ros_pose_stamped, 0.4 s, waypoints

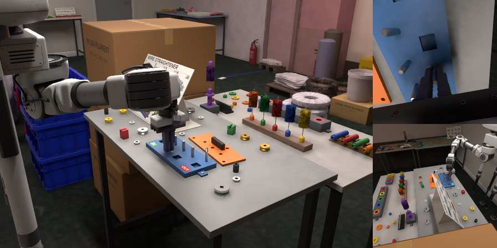R 598 -35 31, 0 0 -100, -100 -2 0, 10. Base. Camera 75 -954 550, 50 78 -38, 84 -54 0
pose: {position: {x: 0.5984, y: -0.0345, z: 0.0313}, orientation: {x: -0.715, y: 0.699, z: 0.001, w: 0.002}}
gripper: {position: 0.0096}
base: {forward: 0.0000, left: 0.0000, turn_left: 0.000}

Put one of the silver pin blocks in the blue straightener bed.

pose: {position: {x: 0.5983, y: -0.0346, z: 0.0314}, orientation: {x: -0.715, y: 0.699, z: 0.002, w: 0.002}}
gripper: {position: 0.0246}
